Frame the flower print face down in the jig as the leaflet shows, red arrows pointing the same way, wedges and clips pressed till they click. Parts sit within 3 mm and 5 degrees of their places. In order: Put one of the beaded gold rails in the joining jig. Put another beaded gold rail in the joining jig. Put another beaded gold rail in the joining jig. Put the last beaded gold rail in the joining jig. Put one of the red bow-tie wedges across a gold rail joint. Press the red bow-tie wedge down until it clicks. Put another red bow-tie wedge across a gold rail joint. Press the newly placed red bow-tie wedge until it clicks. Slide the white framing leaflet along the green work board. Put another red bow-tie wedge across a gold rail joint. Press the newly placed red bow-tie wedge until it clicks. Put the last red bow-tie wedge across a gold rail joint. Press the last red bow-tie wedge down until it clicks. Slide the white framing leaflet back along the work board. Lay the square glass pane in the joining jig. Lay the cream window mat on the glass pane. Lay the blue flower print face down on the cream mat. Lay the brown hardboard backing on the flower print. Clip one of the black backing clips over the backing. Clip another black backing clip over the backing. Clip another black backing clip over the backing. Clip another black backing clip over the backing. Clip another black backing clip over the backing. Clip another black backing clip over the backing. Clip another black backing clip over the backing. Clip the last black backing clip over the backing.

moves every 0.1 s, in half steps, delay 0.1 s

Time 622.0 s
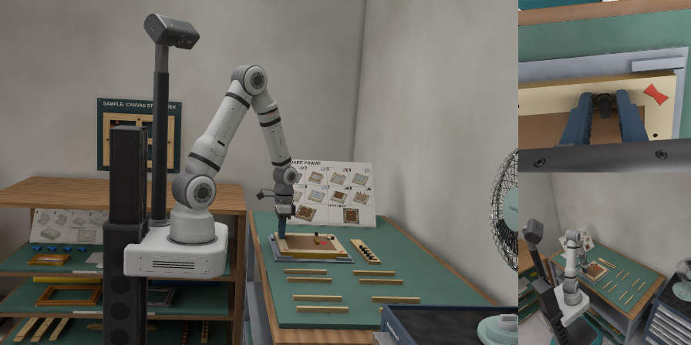C509 R528632684500600500494500600023e492492658

R543466483
R578478469
R605494461
R613502457
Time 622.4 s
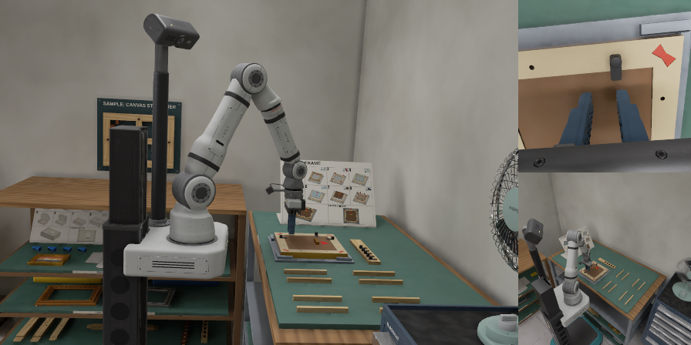C509 R539626680500600501494499600023e492491653

R615506455
R617508455
R617508455
R615508455
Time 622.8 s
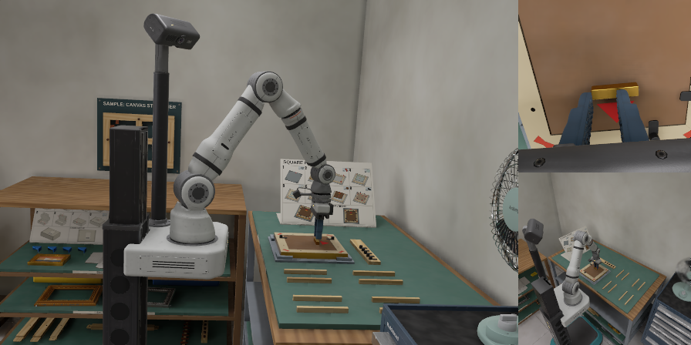C509 R563627671500600501494499600023e505497650

R615508455
R615508457
R613508459
R605506461
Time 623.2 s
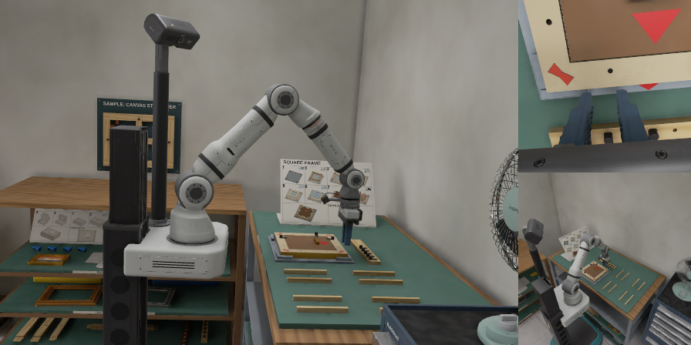C509 R587629662500600501494499600023e518506646

R582506467498498498500
R556504477
R527502490
hold
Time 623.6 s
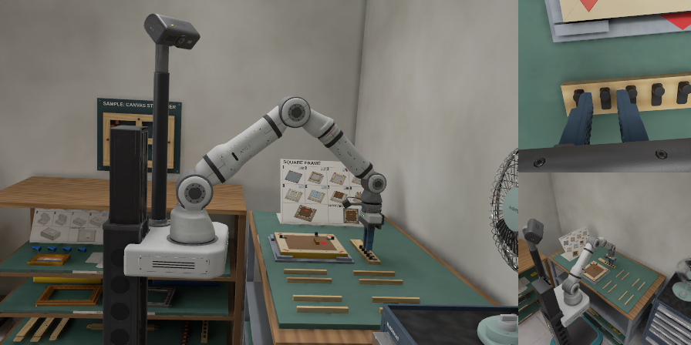C509 R602630656500600500493500600023e528515643

R502498500
hold
R500500502
R500512504
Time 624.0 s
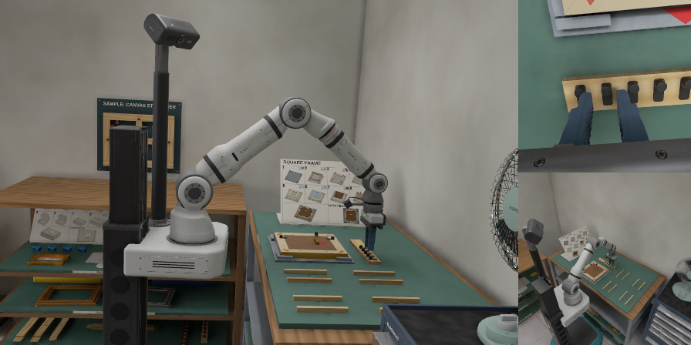C509 R603630656500600500493500600023e529516643

R500526504
R502532502
R500528502
R500516502
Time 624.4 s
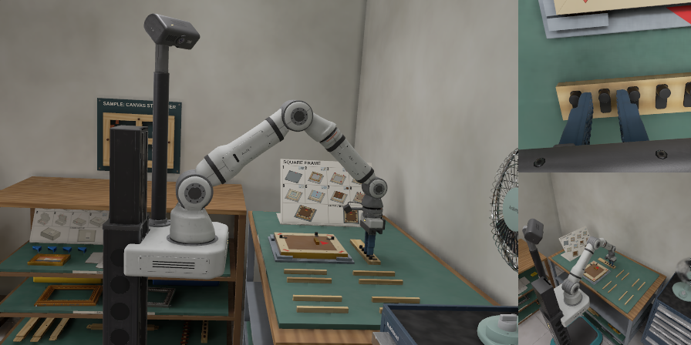C509 R603635657500600500493500600023e530518644

hold
hold
R498500498500500500477
hold
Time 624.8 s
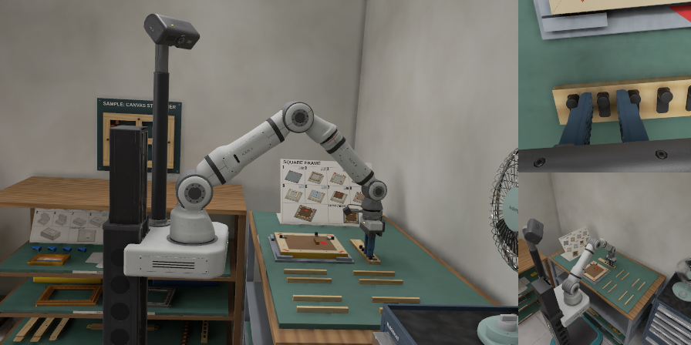C509 R603636657500600500493500600023e531519644

R500500500
hold
hold
hold
R500480500
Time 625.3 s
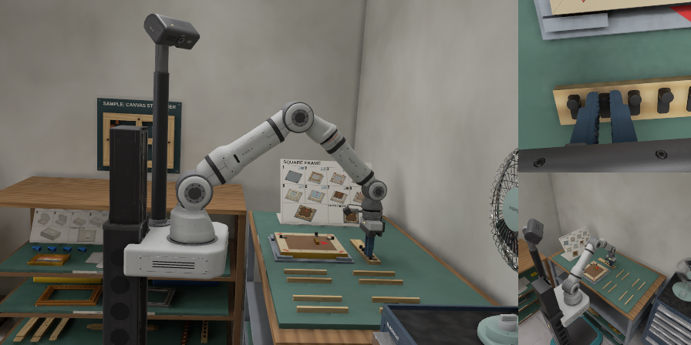C509 R603636657500600500493500600010e531519644

R496460500
R484446499500488500500
R468448496500470500500
R452464493500444500500
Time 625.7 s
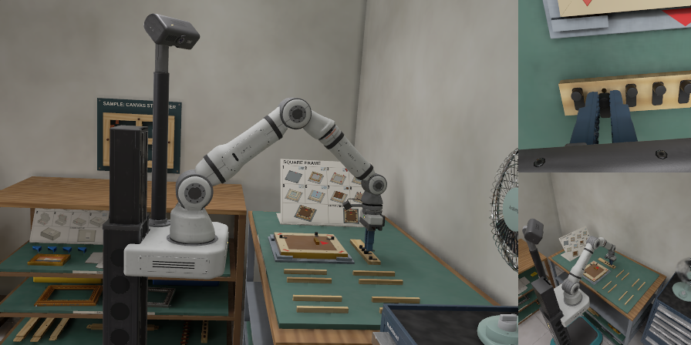C509 R602630657501600500490500600010e528515643

R438484492500422500500
R428498491500410502500
R424500491500408502500
R422500491500406500500
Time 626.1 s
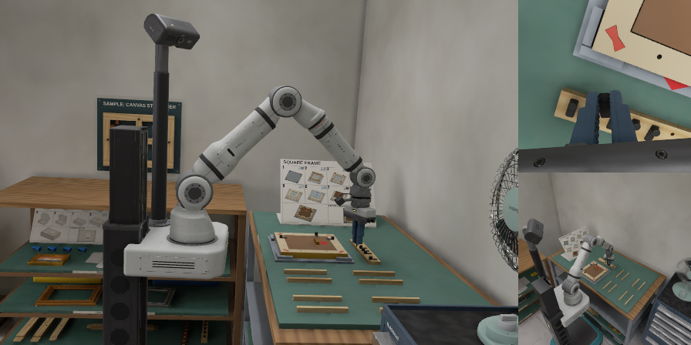C509 R590625655501600500444500583010e520507642

R422500491500406500500
R424502491498408500500
R430502492498414500500
R444502492500432500500
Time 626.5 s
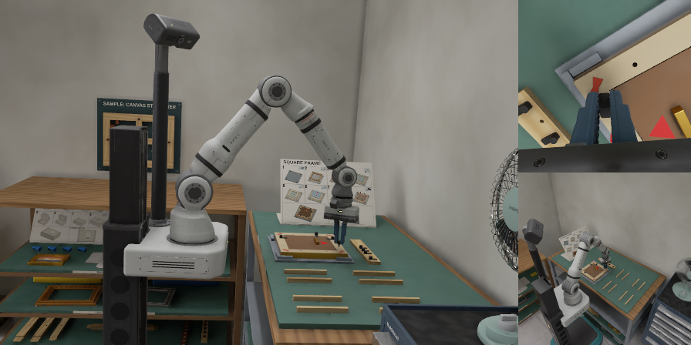C509 R574625653501600500405501531010e511499641

R460500495500452502500
R480500497500476502500
R492500499
R500500500500498500500
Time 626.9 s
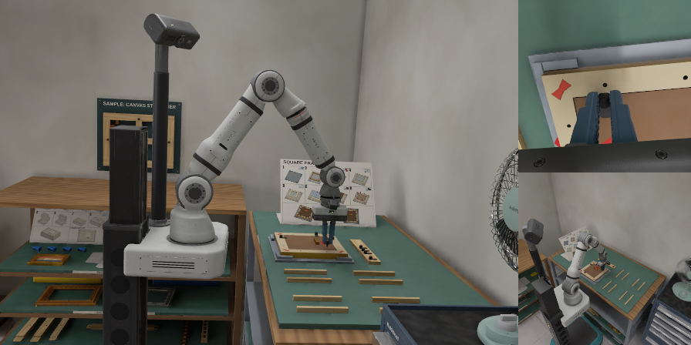C509 R566626652500600500400500494010e506496640

hold
hold
R500512498
R500524494500500502500
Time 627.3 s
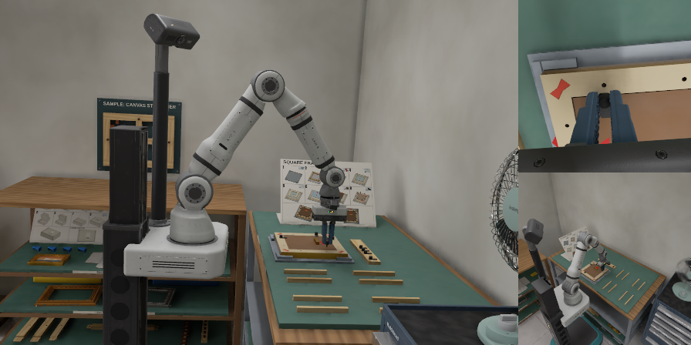C509 R566626652500600500400500493010e506496640

R502528496
R502524498
R500518500
R500514500
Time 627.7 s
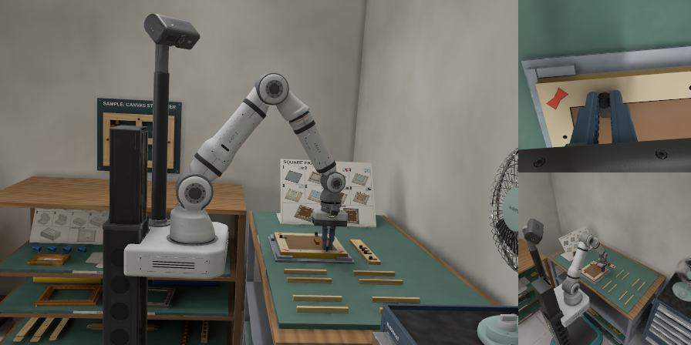C509 R566631651499600500400499493010e510498641

R500508500
hold
hold
R500520500
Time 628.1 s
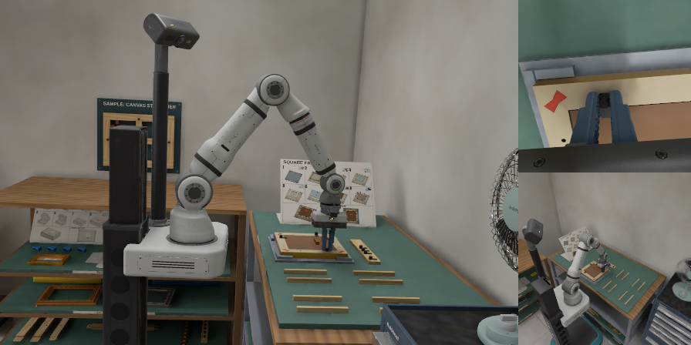C509 R566632651500600500400500493010e511499641

R500530500
R500534500
hold
R500530502
hold
R500528502
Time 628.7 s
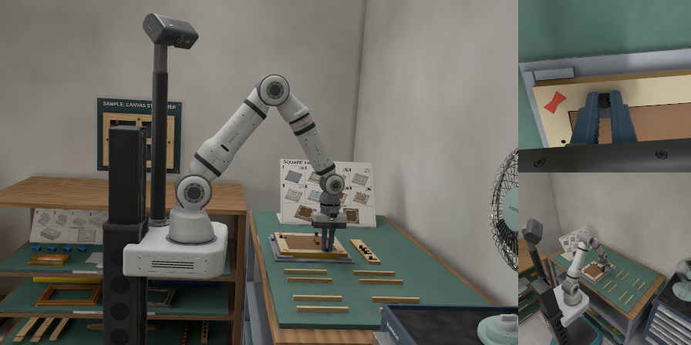C509 R566632651500600500400500493010e511499641

R500516502
R500504502500500502513
R500502502
hold
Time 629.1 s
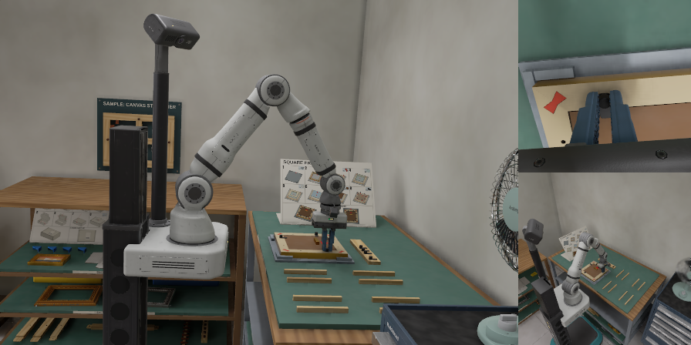C509 R566632651499600500400499493011e511499641

hold
R502494500
R502480500
R510466503
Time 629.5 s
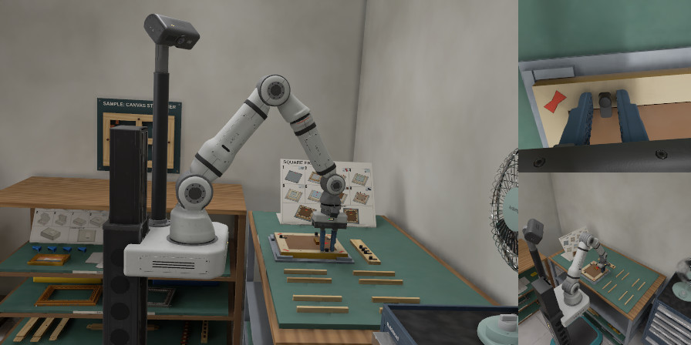C509 R566632652499600500400499493023e511499641

R539468513
R575482525
R600500532500500500500
R608510535
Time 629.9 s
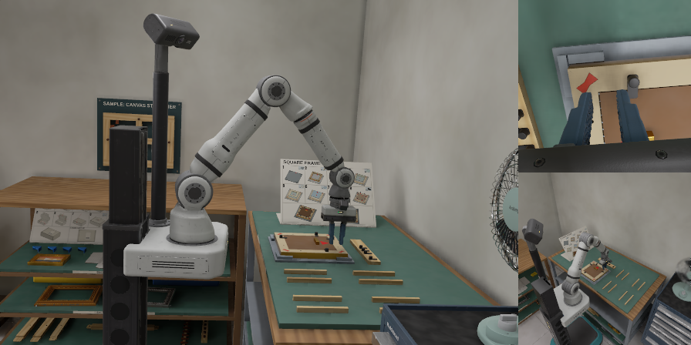C509 R576626655499600500400499493023e512500641

R606514535500500498500
R600514534
R578512527
R555508518
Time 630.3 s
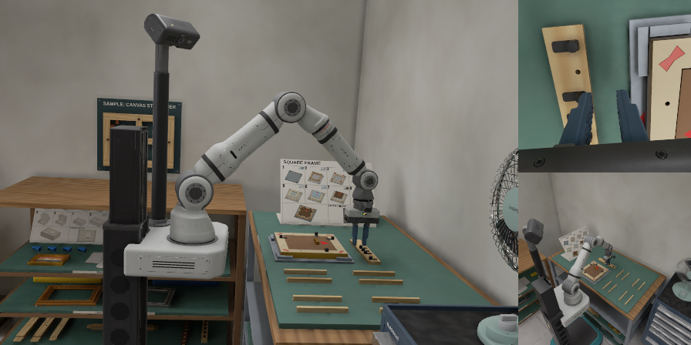C509 R597629662500600500400499493023e524512646

R528502508500502498500
hold
hold
hold
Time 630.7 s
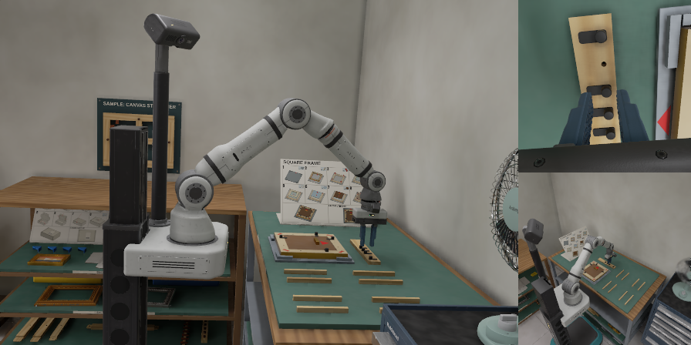C509 R603630664500600500400500494023e529517647

R498514502500498500500
R496528502
R496534502
R498530502
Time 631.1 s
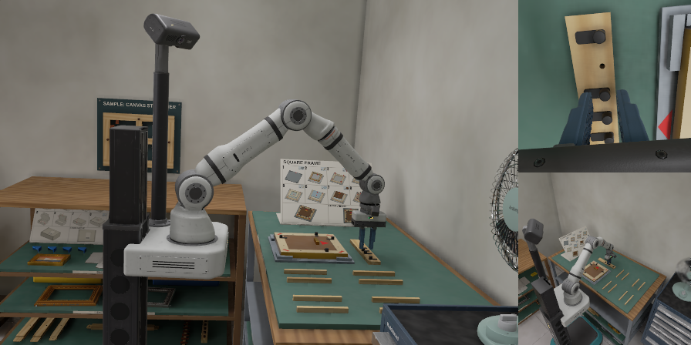C509 R602633664500600500400500493023e529518647

R500518500
hold
R500500500
R498500500500500500477
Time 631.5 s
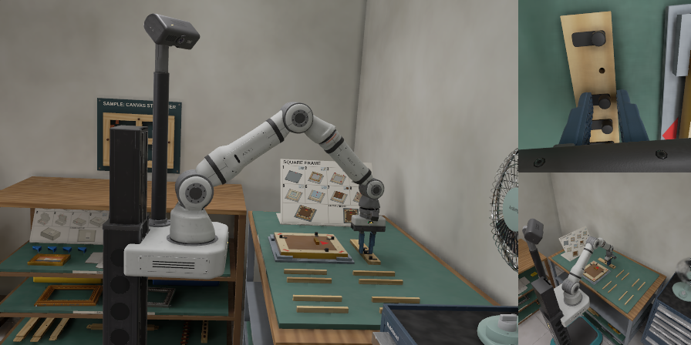C509 R602636664500600500400500493023e531520648

hold
hold
hold
hold
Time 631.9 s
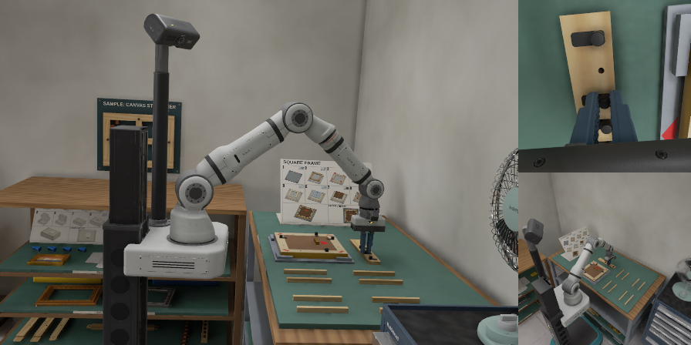C509 R602636664500600500400500493010e531520648

hold
R500482500
R498462500500502500500
R488446501502512500500
R480448501500528500500
R480464501500554500500
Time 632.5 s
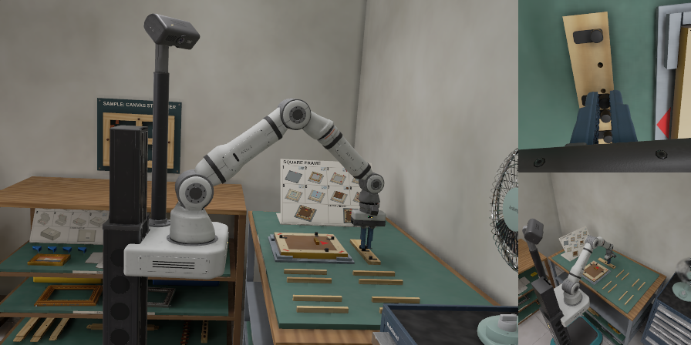C509 R601630664500600500400500496010e528516647

R484484501500576500500
R484496501500588500500
R482498501500590500500
R478498501500590500500
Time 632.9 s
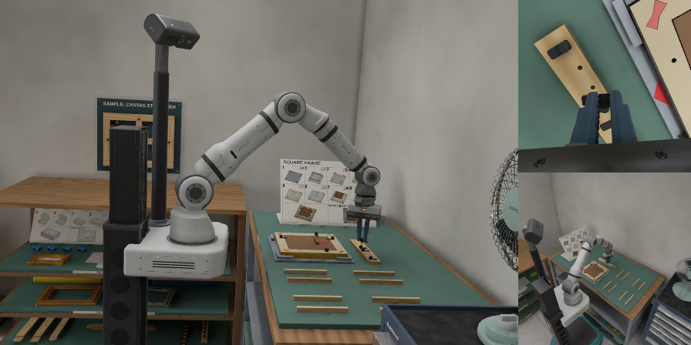C509 R598625664500600500410500543010e524512647

R478500501502590500500
R476502500502590500500
R476500500500590500500
R474498500500590500500
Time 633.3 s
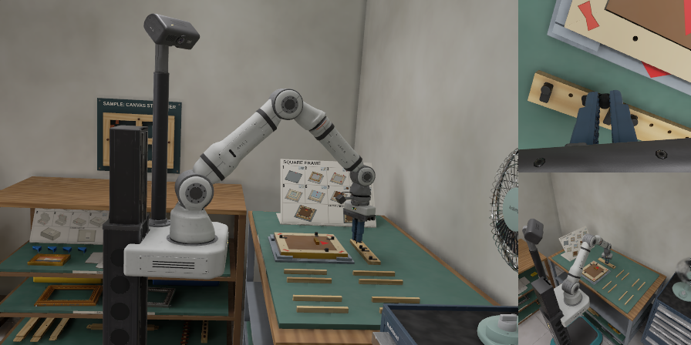C509 R593626664500600500454500589010e522509647

R474500500500592500500
R476500500500592500500
R476500500500592500500
R474500500502590500500
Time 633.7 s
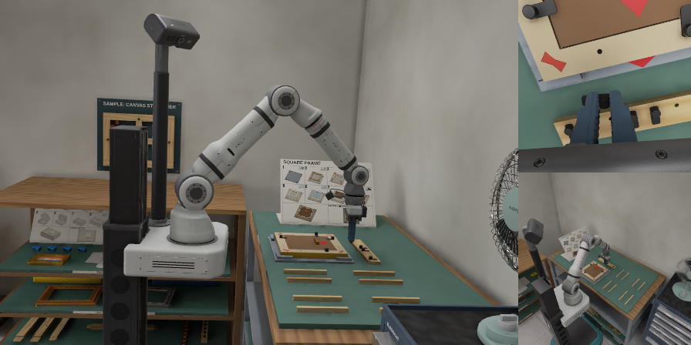C509 R588626665501600500517500599010e519507647

R474500500502590500500
R476500500500592500500
R476500500500590500500
R476500500500588500500
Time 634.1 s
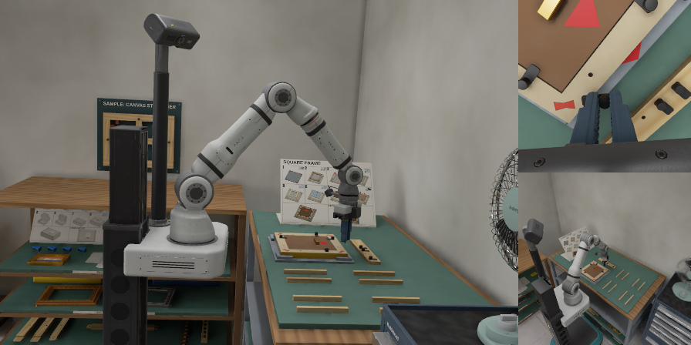C509 R583625665501600500573499568010e516504647

R478500501502582500500
R482500501502566500500
R488500501500546500500
R492500499500524502500
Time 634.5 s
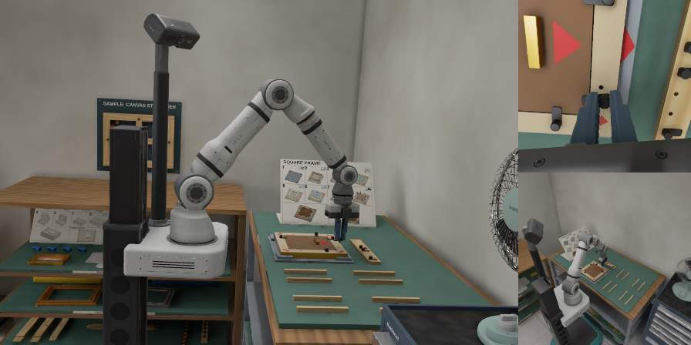C509 R578626665501600501598499518010e513502646

R496500500500510500500
R500500500500502500500
hold
hold
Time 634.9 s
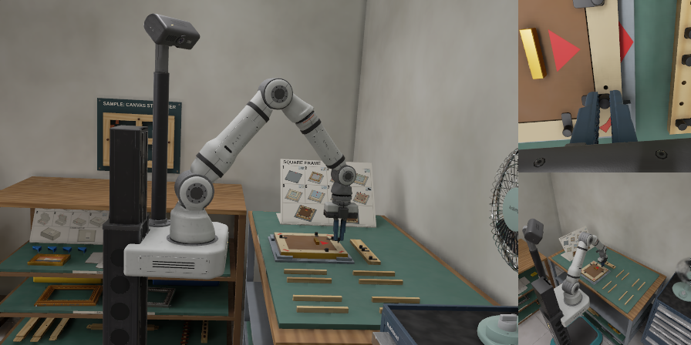C509 R577626665500600500600500507010e513502646

R500512500
R502524502
R502528502
R502522502500502500500
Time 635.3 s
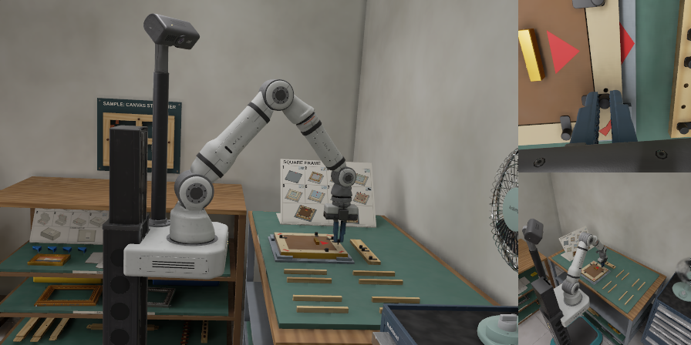C509 R577628665500600500600500507010e515503647

R498516500
R500514500
hold
hold
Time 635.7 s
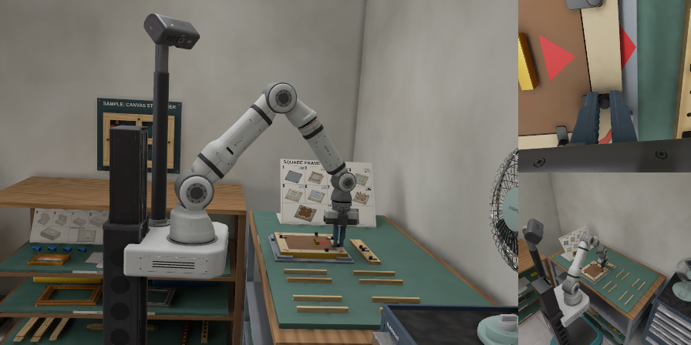C509 R578632665500600500600500506010e516505648

R500512500
R500520500
R500526500
R500530500
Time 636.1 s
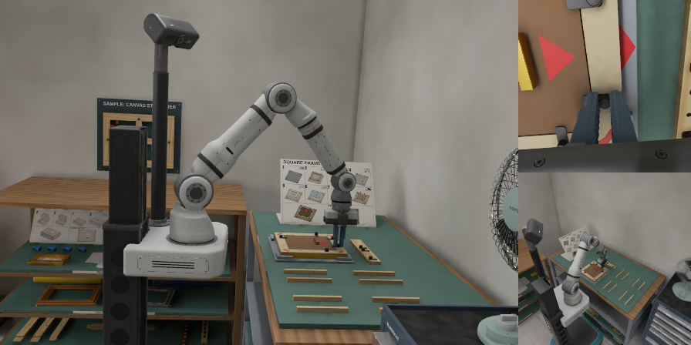C509 R578632665500600500600500506010e517505648

R500532500
hold
hold
R500524500
R500518500
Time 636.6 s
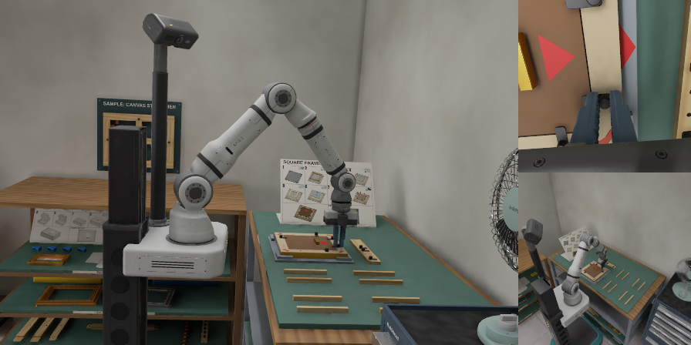C509 R578632665501600500600499506010e517505648

R500510500
R500504500500500500513
R500502500
hold
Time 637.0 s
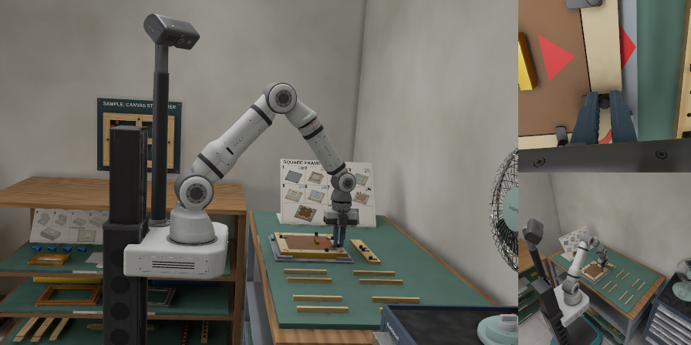C509 R578632665500600500600500506010e517505648

hold
hold
hold
R498498500
R500482498
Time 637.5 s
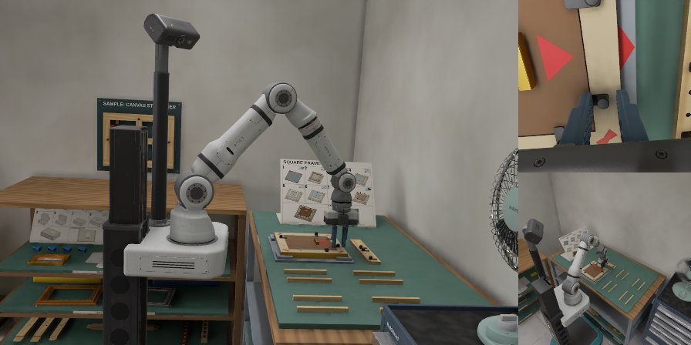C509 R578632665500600500600500506023e517505648

R510466493
R544468473
R575488453
R596508438
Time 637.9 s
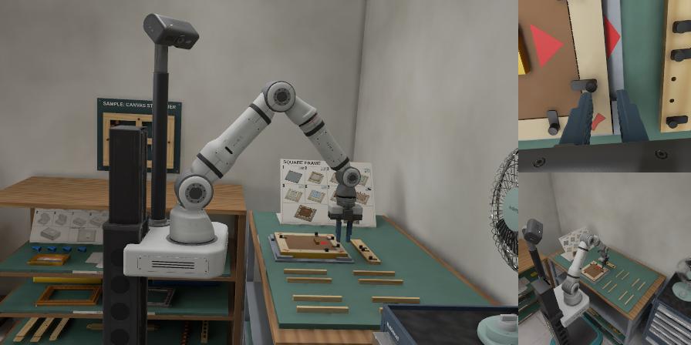C509 R583627662501600500600499506023e516504646

R596514438
R575514451
R552510467498500500500
R527506484
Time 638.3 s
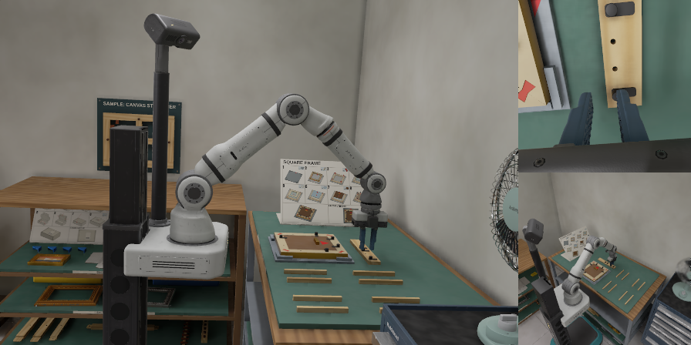C509 R601629650500600501600500506023e527513640

hold
hold
R500498500
R500500500
R500512500
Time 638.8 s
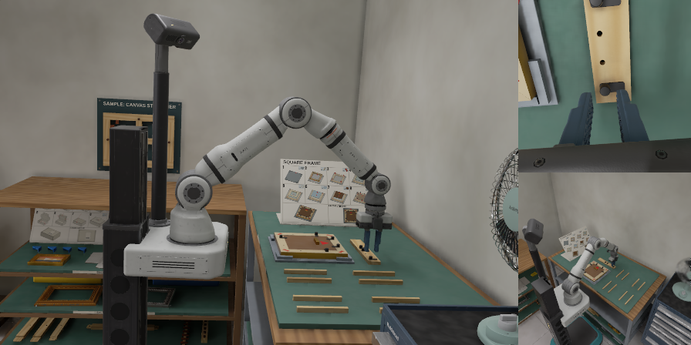C509 R603630649500600500600500506023e529516639

R500526500
R500532500
R500528500
R498518500
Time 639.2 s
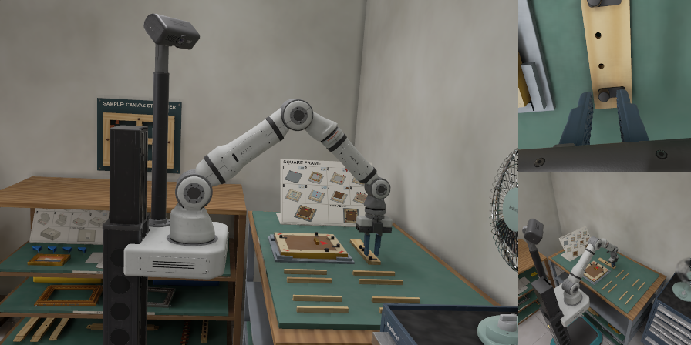C509 R603634649500600500600500506023e530518640

hold
hold
R500498500500500498477
hold
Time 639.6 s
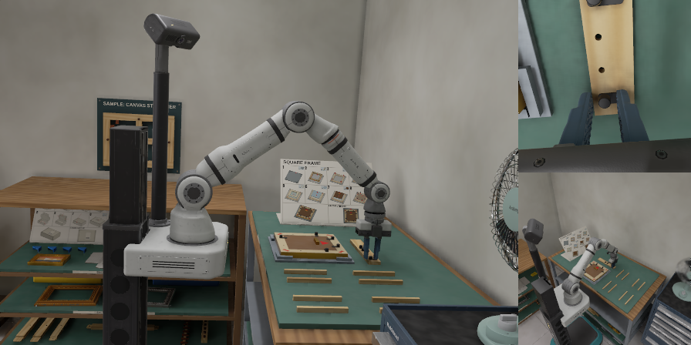C509 R603636649500600500600500506023e531519640

hold
hold
hold
hold
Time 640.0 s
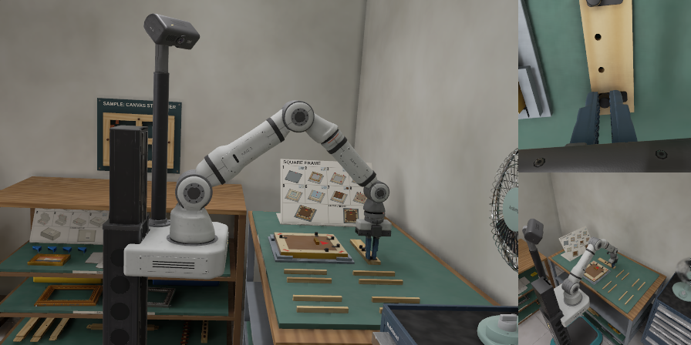C509 R603636649501600500600499506010e531519640

R500480500
R496460500500498500500
R480446501500486500500
R458448501500472500500
